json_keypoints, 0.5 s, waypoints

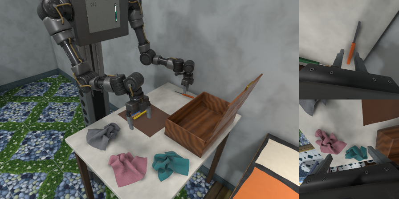R 589 -159 194, 21 0 -98, 0 100 0, 110. L 463 447 50, 0 5 -100, -20 98 4, 32. Base. Camera 1098 -664 822, -55 61 -57, 72 69 4
{"right": {"points": [564.1, -159.1, 311.4, 589.5, -224.5, 194.3, 589.3, -94.5, 193.9]}, "left": {"points": [463.1, 441.6, 170.3, 457.9, 472.3, 51.5, 468.1, 421.7, 49.2]}, "base": [0.0, 0.0, 0.000]}

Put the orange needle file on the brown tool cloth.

{"right": {"points": [564.1, -159.2, 311.3, 589.5, -224.4, 194.2, 589.3, -94.4, 193.9]}, "left": {"points": [461.6, 450.2, 148.7, 456.5, 483.5, 30.7, 466.7, 433.0, 27.3]}, "base": [0.0, 0.0, 0.001]}
